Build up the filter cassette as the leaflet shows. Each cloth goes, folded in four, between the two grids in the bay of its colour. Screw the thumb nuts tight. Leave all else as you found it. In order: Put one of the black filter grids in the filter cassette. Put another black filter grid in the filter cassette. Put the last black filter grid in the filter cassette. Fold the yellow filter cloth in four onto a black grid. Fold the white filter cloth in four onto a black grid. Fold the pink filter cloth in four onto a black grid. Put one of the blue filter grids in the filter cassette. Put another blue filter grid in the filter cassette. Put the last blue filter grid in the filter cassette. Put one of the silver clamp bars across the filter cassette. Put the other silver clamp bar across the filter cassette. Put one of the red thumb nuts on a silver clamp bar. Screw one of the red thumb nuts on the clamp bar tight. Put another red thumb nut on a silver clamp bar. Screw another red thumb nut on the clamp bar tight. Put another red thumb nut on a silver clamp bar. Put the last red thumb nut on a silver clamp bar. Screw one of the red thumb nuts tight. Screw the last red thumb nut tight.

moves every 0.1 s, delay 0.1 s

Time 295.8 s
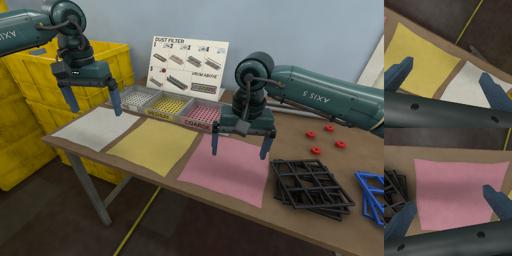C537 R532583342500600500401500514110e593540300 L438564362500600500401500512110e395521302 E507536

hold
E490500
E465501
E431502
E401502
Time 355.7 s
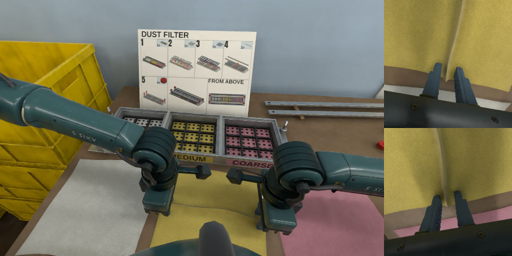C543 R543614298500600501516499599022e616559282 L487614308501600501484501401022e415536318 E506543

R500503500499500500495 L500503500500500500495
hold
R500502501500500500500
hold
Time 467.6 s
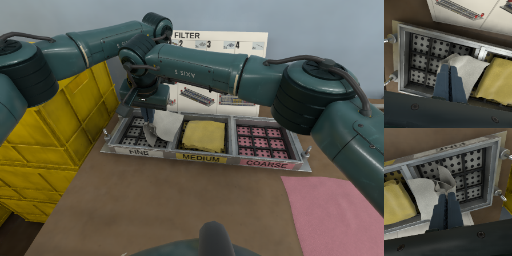C543 R471587360489596525401487509003e542535309 L473588383486599502598514487002e435533322 E506543

R493502501501500503500 L494502501501500503500
R494502500500500503500 L494502501500500503500
R494502500500499504500 L494502501500500503500
R494502501500499504500 L494503501501500503500
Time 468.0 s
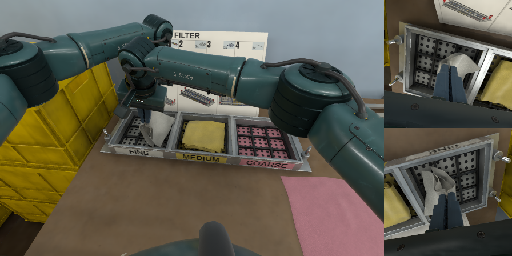C543 R469588360485595526402482509003e542536309 L470588384482598503597518487002e435533322 E506543

R495502501500499503500 L494503501501500503500
R494502501501499503500 L494503501500500504500
R494503501501499503500 L494503501500500504500
R495503501500499503500 L495503501501500503500
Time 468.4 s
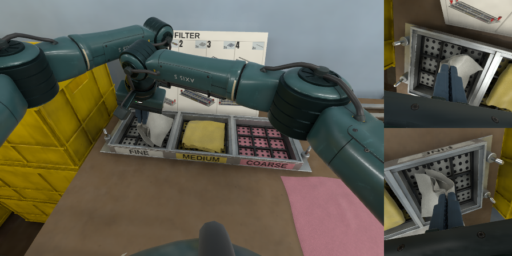C543 R466589361480594526403478507003e542538309 L468590384477597503596523487002e435533322 E506543

R494503500500499503500 L494503500501500503500
R494503500500500503500 L494503501501500503500
R494503501501500503500 L494503501500500503500
R494502501501499503500 L495503501500500503500
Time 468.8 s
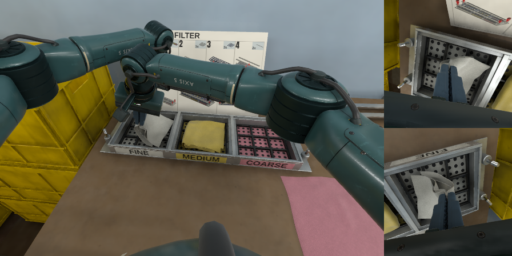C543 R464590361476593527404474506003e541539309 L465591384473596504595528487002e435533322 E506543

R495503500500499503500 L495503501500500503500
R495503500500499503500 L495503500501500503500
R495504500500499503500 L495504501501500503500
R495504500500499503500 L495504501
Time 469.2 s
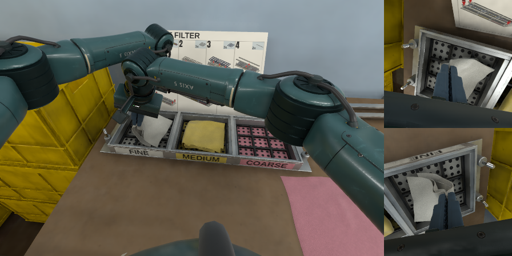C543 R462592362472592527405470505003e541541309 L463592385469595505594532487002e435534322 E506543

R496504501 L496504501500500502500
R496504501500500502500 L496504501500500502500
R496504500501500502500 L496505500500500502500
R496505500501500502500 L496505500501500502500
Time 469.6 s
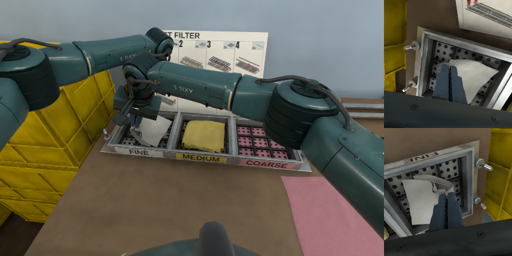C543 R460593362469591527406467504003e541542309 L461594385466594505593534487002e435535322 E506543

R496505500500499502500 L496504501501500502500
R496505500500499502500 L496504501500500502500
R496504500500500502500 L497505501500500502500
R496504500500500502500 L497505501500500502500
